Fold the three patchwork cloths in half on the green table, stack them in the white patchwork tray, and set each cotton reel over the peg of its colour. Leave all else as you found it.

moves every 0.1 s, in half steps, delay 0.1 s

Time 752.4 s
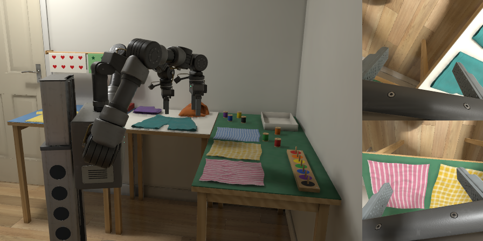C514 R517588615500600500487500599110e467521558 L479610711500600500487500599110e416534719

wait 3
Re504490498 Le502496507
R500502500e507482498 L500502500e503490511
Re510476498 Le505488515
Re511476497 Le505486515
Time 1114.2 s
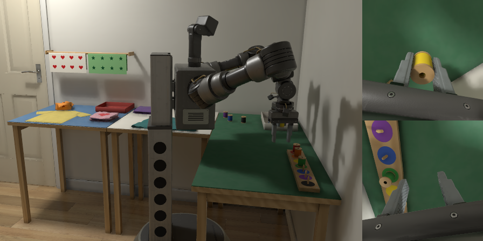C514 R604612584500600500400500496050e579524532 L635623687500600500592500539031e608534738

L500500500 B500500481
B500500482
B500500482
B500500482
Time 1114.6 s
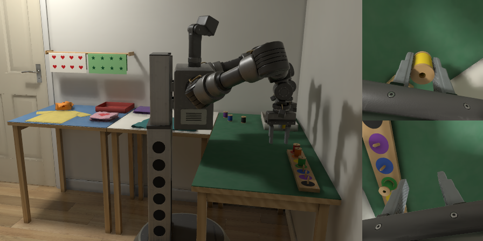C514 R600612580500600500400500501050e574524529 L636623680500600500594500534031e611534734

B500500483
B500500483
B500500484
B500500485
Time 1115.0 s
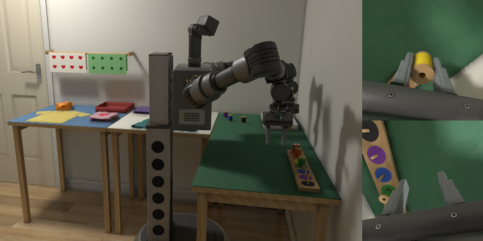C514 R595612574500600500400500507050e566524525 L636623673500600500596500529031e615534727

B500500486
B500500487
B500500488
B500500490
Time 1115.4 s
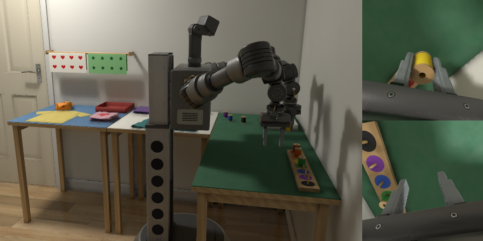C514 R592612571500600500401500511050e560524523 L637623668500600500597500525031e618534723

B500500491
B500500492
B500500494
B500500495
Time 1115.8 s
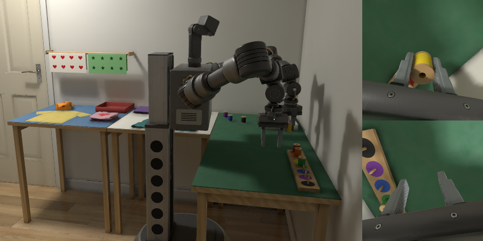C514 R590612569500600500401500513050e558524522 L637623665500600500597500523031e619534721

hold
hold
hold
hold
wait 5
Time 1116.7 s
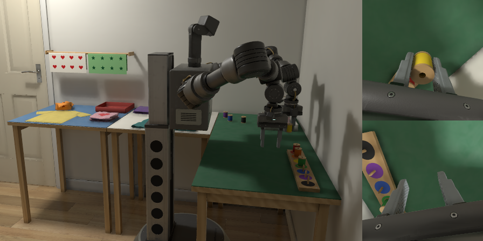C514 R590612569500600500401500513050e556524521 L637623664500600500597500523031e619534720

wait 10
B493500500
B478500500
B463500500
B455500500
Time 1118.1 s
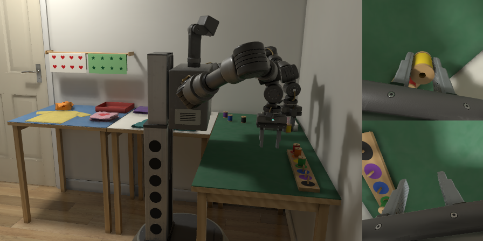C514 R585613569499600500401499513050e549524522 L633624665499600500597501523031e611534721

B457500500
B467500500
B485500499
B498500492
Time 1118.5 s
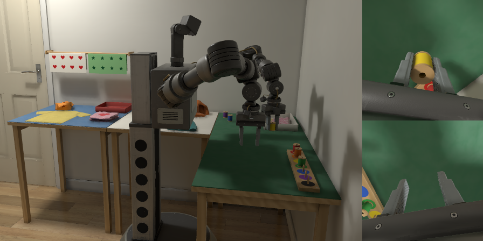C514 R567612572501600500401501513050e535524524 L615622667501600500597499523031e598534722

B502500477
B501500459
R493498496 L494496495 B500500445
B500500435
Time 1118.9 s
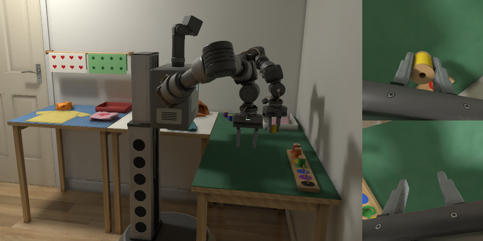C514 R561612565500600499402500521050e521524519 L616623656500600500599500515031e604534710

R497500497 B500500430
B500500428
B500500432
B500500439
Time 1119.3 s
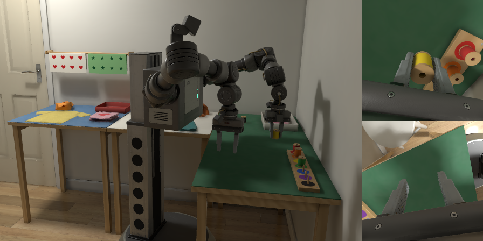C514 R539612551500600500409500540050e490524514 L612623629500600500600500495031e610534684

B500500451
R501500501 B500500465
L503500503 B500500483
R503500503
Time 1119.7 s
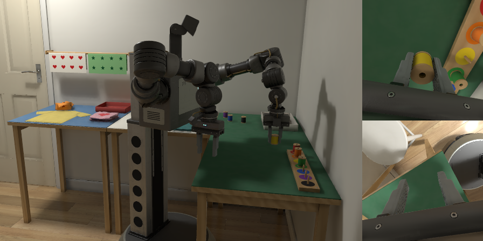C514 R523612544500600500415500552050e474524514 L605623612500600500598500482031e612534670

R504498504 L502500504
L500500503
R500500500
hold
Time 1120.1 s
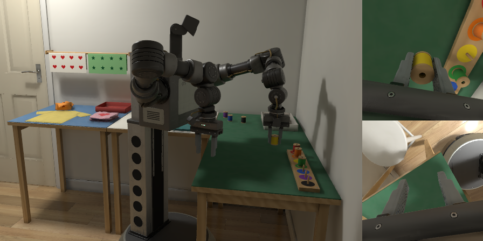C514 R524612545500600500415500552050e475524514 L606623613500600500598500482031e612534671

hold
hold
L513500498e496492499
L527502497e497494497
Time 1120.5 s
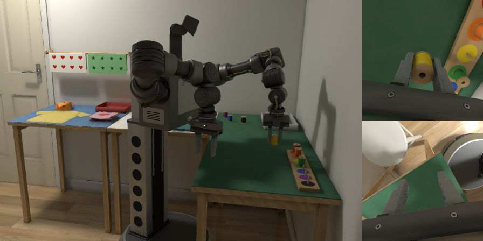C514 R524612545500600500415500552050e475524514 L606623613500600500598500482031e612534671

L545504495e498500496
L555506493e500506494
L562506491
L565504491
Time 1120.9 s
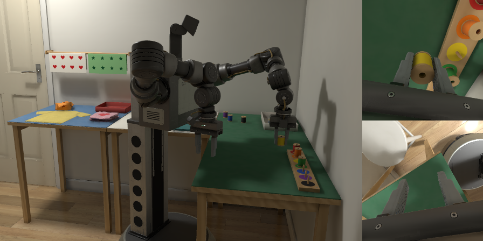C514 R524612545500600500415500552050e475524514 L616624611500600500598500482031e611535670

L563504492
L562506491
L560512489
L556518491
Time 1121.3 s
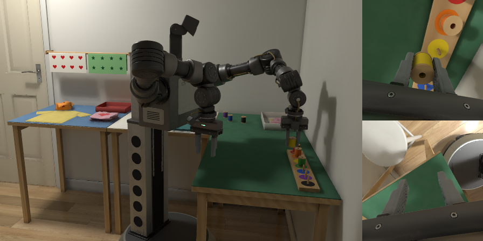C514 R524612545500600500415500552050e475524514 L628625609500600500598500482031e610537666

L544522493
L530522497
hold
L504506498
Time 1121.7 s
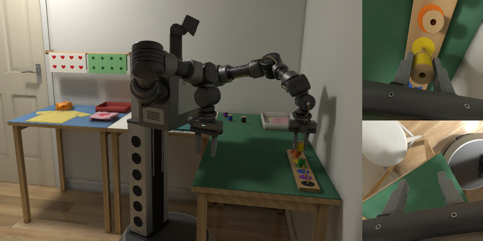C514 R524612545500600500415500552050e475524514 L634629608500600500598500482031e610541663

hold
L500500500
hold
L499500501
L500504500
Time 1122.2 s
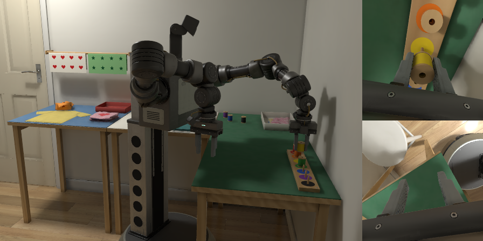C514 R524612545500600500415500552050e475524514 L634629608500600500598500482031e610541663

L500506500
L500510500500498500500
L500512500
L499514501
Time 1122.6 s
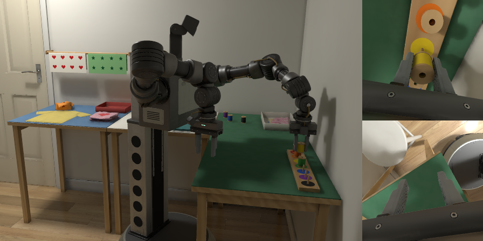C514 R524612545500600500415500552050e475524514 L634631608500600500598500482031e610543663

L500512500
L500512500
L500512500
L499514501
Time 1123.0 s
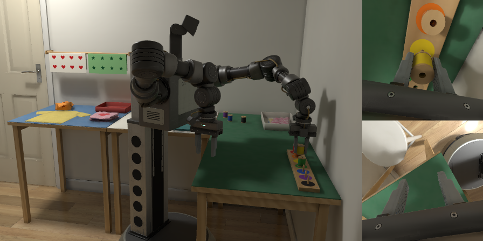C514 R524612545500600500415500552050e475524514 L634633608500600500598500483031e610544663

L499514501
L500512500
L500512500
L500512500
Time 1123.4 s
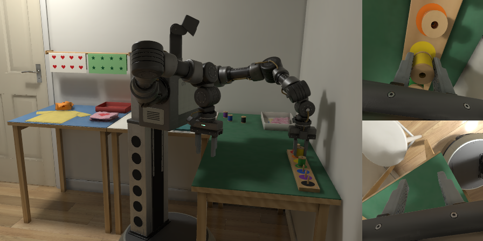C514 R524612545500600500415500552050e475524514 L634636608500600500598500483031e611546662

L500514500
L500512500
L500512500
L500512500
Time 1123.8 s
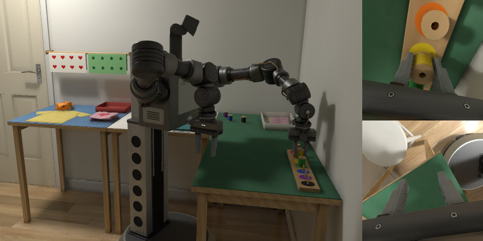C514 R524612545500600500415500552050e475524514 L634638608500600500598500483031e611547662

L500514500
L500512500
L500510500
L499508501
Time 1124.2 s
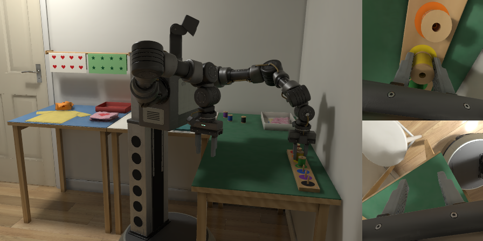C514 R524612545500600500415500552050e475524514 L634641608500600500598500482031e611549662

L499506501
hold
hold
L500502500500500500519
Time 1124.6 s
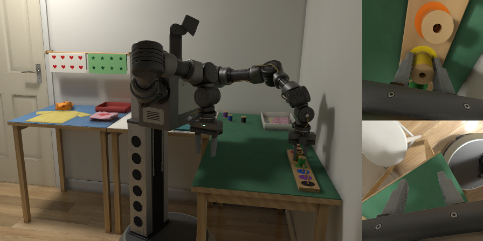C514 R524612545500600500415500552050e475524514 L634641608500600500598500482031e611550662

hold
L500500500
L500496500
L500480500
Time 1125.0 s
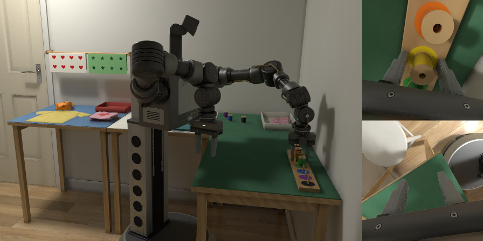C514 R524612545500600500415500552050e475524514 L634641608500600500598500482050e611550662

L500460500e494468500
L501436501
L502422504
L503424524
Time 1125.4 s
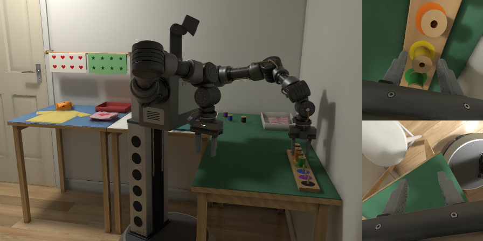C514 R524612545500600500415500552050e475524514 L634631608500600500598500483050e610542663

L505438545
L510464570
L510486582
L512498589500498503500e529484588
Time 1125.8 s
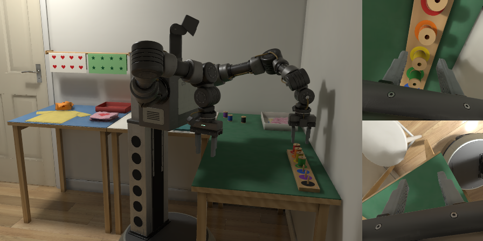C514 R524612545500600500415500552050e475524514 L636623620500600500598500483050e614535675

L511502590e525486586
L511502590
L511500590
L511500590
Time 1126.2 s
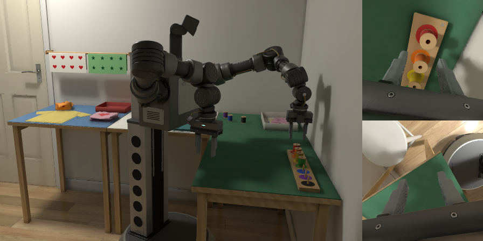C514 R524612545500600500415500552050e475524514 L638623634500600500599500483050e618534688

L512502591
L511500590
L511500590
L511500590500498500500e499496582
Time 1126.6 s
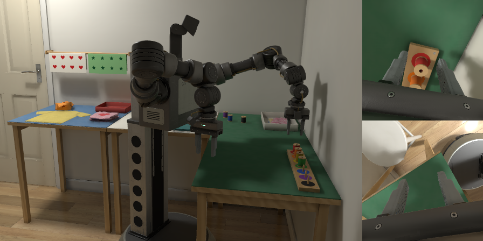C514 R524612545500600500415500552050e475524514 L641623653500600500599500483050e621533708

L512502591e495494581
L511500590
L511502590
L512504589
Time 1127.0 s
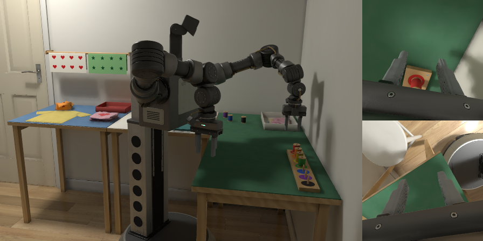C514 R524612545500600500415500552050e475524514 L643623671500600499599500484050e620533724

L512508589
L511510587
L511510587
L508508572
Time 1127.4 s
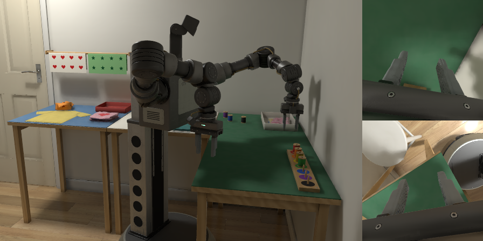C514 R524612545500600500415500552050e475524514 L645625687499600499599500484050e617536738

L506506551e488502535
L503504527
hold
hold
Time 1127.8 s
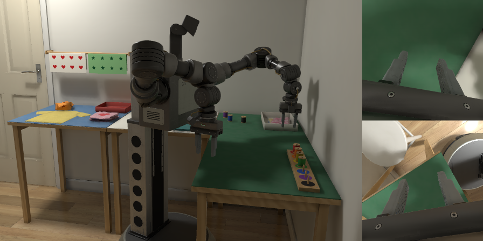C514 R524612545500600500415500552050e475524514 L646626694499600499599500484050e616536743

hold
hold
B500500503
B500500510
B500500522
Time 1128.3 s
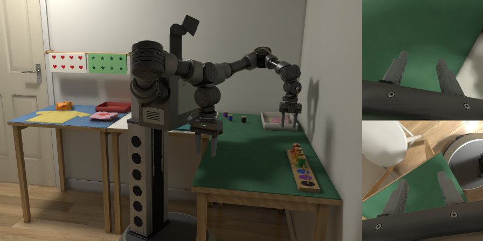C514 R524612545500600500414500552050e475524514 L646626694499600500599500484050e616536743

R501500501 L500500503 B500500535
B500500546
R503498503 L500500506 B500500555
B500500563
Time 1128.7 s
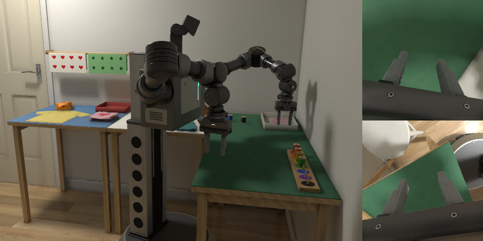C514 R537612550500600500409500542050e495524515 L642626713499600500600501495050e604536760

B500500570
L499500501500498500500 B500500576
R500500503 B500500579
L499500501 B500500580
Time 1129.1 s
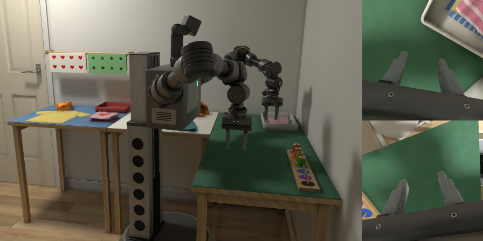C514 R560612564500600500403500522050e527524521 L628626745500600500599501517050e580536785

B500500580
B500500579
B500500576
B500500570
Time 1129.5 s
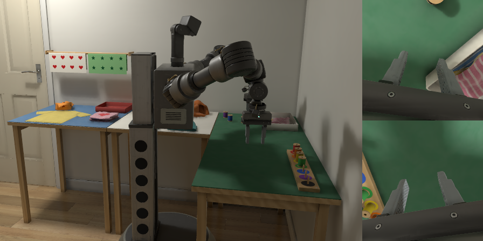C514 R581612585500600500400500499050e559524535 L606626776500600499592501539050e550536804

B500500564
B500500555
R500500497 B500500545
L501498499 B500500533
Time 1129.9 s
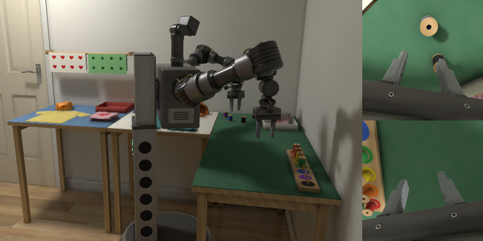C514 R594612604500600499402500481050e579524549 L584626797500600499583501555050e526536813

L503498497 B500500522
R500500497 B500500510
R498500496 L503500497501502501500
hold
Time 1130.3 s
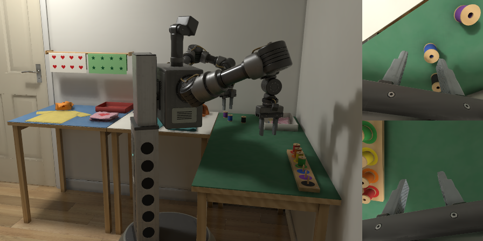C514 R597612610500600499403500476050e584524553 L576626802500600499580501560050e520536815

hold
hold
hold
L504506501
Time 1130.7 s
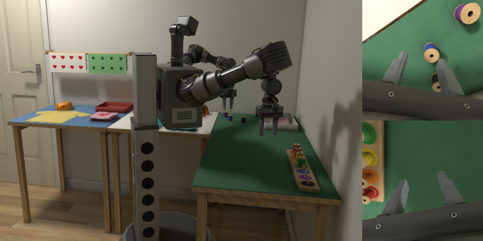C514 R597612609500600500403500476050e583524553 L577626802499600500581501559050e521536814

L510512504
L517518505500502500500
L522524506
L522528506500502497500
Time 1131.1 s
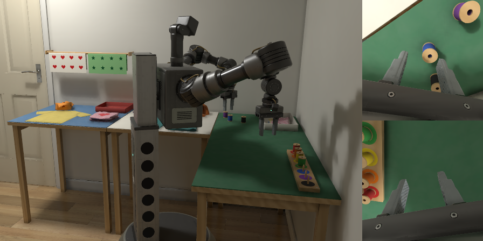C514 R597612609500600500403500476050e583524553 L579629802499600500581501558050e524537813

L517532505e513532503
L510532504e509534505
L504536501500502500500
L501536501
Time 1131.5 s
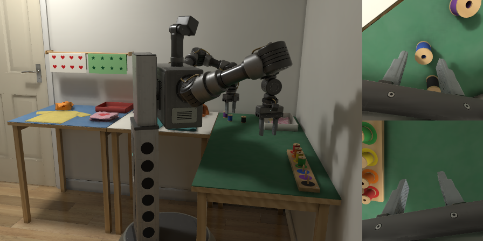C514 R597612609500600500403500476050e583524553 L582635803500600500582500558050e526543814

L500536500
L500534500
L500534500
L500528500e502524504
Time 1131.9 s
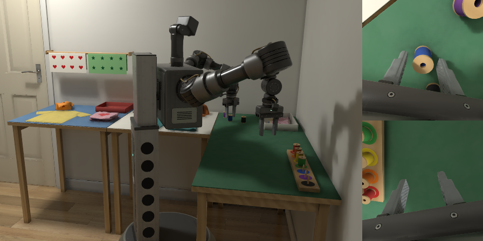C514 R597612609500600500403500476050e583524553 L582641803500600500582500557050e527546814

L499522499e502526504
Le500516503
L500504500
hold
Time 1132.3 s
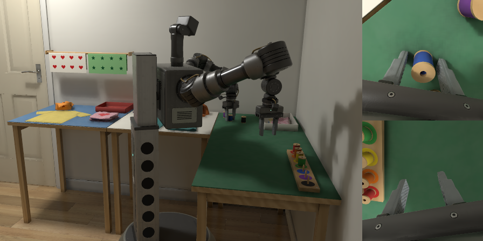C514 R597612609500600500403500476050e583524553 L582645803500600500582500557050e528550815

L500500500500500500472
hold
hold
hold
hold
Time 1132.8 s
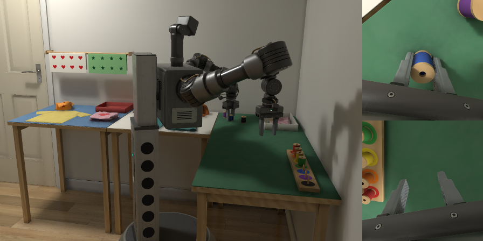C514 R597612609500600500403500476050e583524553 L582645803500600500582500557030e528550815

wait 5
L500482500
L500462500
L500438500
L500426497
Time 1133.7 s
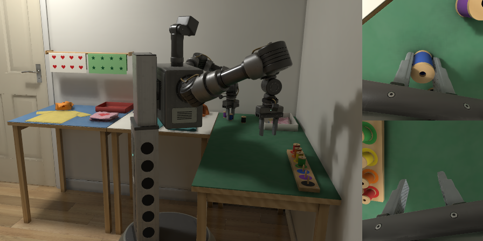C514 R597612609500600500403500476050e583524553 L582641803500600500582500557030e526547815

L504420490
L510424480
L523446459500498500500
L533470441500494500500
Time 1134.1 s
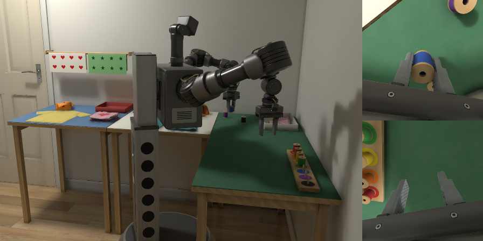C514 R597612609500600500403500476050e583524553 L583626801500600500582500557030e527540813

L540490428e553482464
L542496425499494501500e558474455
L542500425e558476453
L542498425500494500500e554484454
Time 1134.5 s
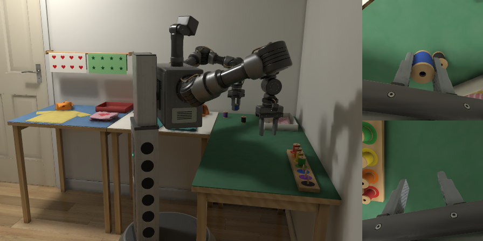C514 R597612609500600500403500476050e583524553 L591624787500600500580500560030e537536805

L540500425
L540498425500496500500
L541500427500496500500
L541500427499496499500
